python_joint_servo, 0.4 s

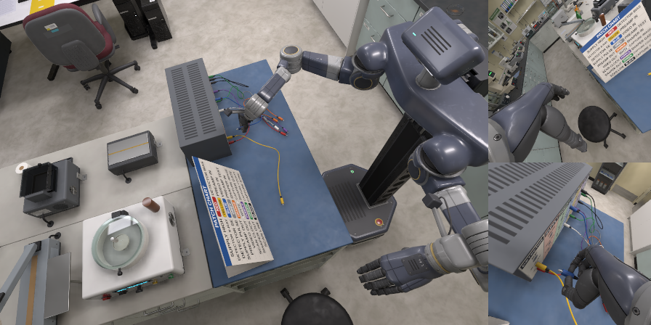R joints 37 87 -82 79 58 -104 132, 583 -267 987, 24 20 -95, 0 -98 -21, 1, tips 18 35 106, 19 56 108, 7 45 63, -10 43 55, -22 42 51. L joints 81 98 -30 86 90 -113 9, 376 432 1261, 0 0 -100, -100 0 0, 96, tips 15 12 123, 21 -106 124, 4 -106 125, -13 -107 122, -28 -104 102. Torso joints 566. Base. Camera 640 438 1994, -2 -47 -88, -96 26 -12
right.servo_j([0.654, 1.515, -1.440, 1.381, 1.010, -1.815, 2.309])
right.gripper.move(0.001)
right.move_thumb(0.018, 0.035, 0.106)
right.move_index(0.019, 0.056, 0.108)
right.move_middle(0.007, 0.045, 0.063)
right.move_ring(-0.010, 0.043, 0.055)
right.move_little(-0.022, 0.042, 0.051)
left.servo_j([1.415, 1.712, -0.528, 1.509, 1.566, -1.977, 0.150])
left.gripper.move(0.096)
left.move_thumb(0.015, 0.012, 0.123)
left.move_index(0.021, -0.106, 0.124)
left.move_middle(0.004, -0.106, 0.125)
left.move_ring(-0.013, -0.107, 0.122)
left.move_little(-0.028, -0.104, 0.102)
torso.move(0.566)
base.move(0.000, 0.000, 0.000)

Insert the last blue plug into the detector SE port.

right.servo_j([0.555, 1.541, -1.448, 1.174, 1.022, -1.776, 2.227])
right.gripper.move(0.000)
right.move_thumb(0.020, 0.046, 0.101)
right.move_index(0.021, 0.046, 0.102)
right.move_middle(0.007, 0.044, 0.062)
right.move_ring(-0.011, 0.044, 0.055)
left.servo_j([1.415, 1.717, -0.525, 1.504, 1.568, -1.980, 0.150])
torso.move(0.564)
